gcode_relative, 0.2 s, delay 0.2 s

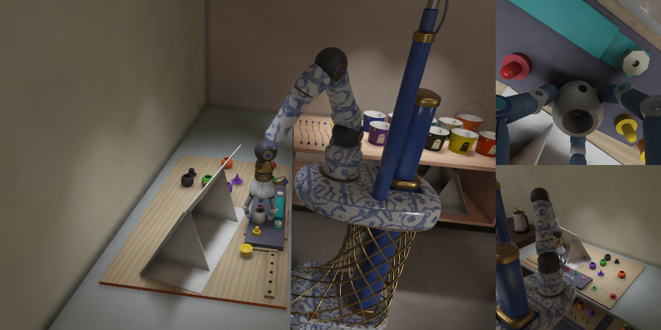R 349 221 62, 1 0 -100, -4 100 0, 49, tips 0 -33 146, 27 16 146, -29 16 146. Base. Camera 309 1219 787, 8 -88 -47, -99 -12 6

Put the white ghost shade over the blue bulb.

G91 G1 X0.0 Y0.0 Z0.0 A0.0 B0.0 C0.0 S56.1
M100 (thumb) 0.0 -3.3 0.2
M100 (index) 2.5 1.8 0.2
M100 (middle) -1.9 1.1 0.1
